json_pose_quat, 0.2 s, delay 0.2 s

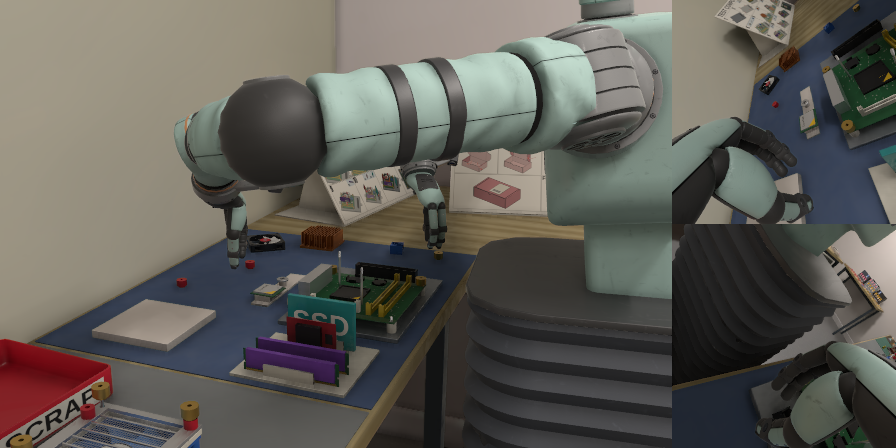R 279 -242 72, 0 0 -100, -42 91 0, 28, tips 12 19 104, 20 60 105, 5 60 105. L 496 99 131, 0 0 -100, -35 94 0, 28, tips 13 -19 105, 20 -60 106, 6 -59 105. Base. Camera 82 979 449, 28 -92 -27, -96 -29 0
{"right": {"position": [0.279, -0.242, 0.072], "rotation": [0.001, 0.214, -0.977, 0.000], "gripper": 0.028, "thumb": [0.012, 0.019, 0.104], "index": [0.020, 0.060, 0.105], "middle": [0.005, 0.060, 0.105]}, "left": {"position": [0.496, 0.099, 0.131], "rotation": [0.002, 0.177, -0.984, 0.000], "gripper": 0.028, "thumb": [0.013, -0.019, 0.105], "index": [0.020, -0.060, 0.106], "middle": [0.006, -0.059, 0.105]}, "base": [0.000, 0.000, 0.000]}

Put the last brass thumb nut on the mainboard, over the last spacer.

{"right": {"position": [0.281, -0.332, 0.063], "rotation": [0.003, 0.214, -0.977, 0.002], "thumb": [0.013, 0.019, 0.104], "index": [0.020, 0.059, 0.105]}, "left": {"position": [0.497, 0.099, 0.130], "thumb": [0.013, -0.018, 0.105]}}
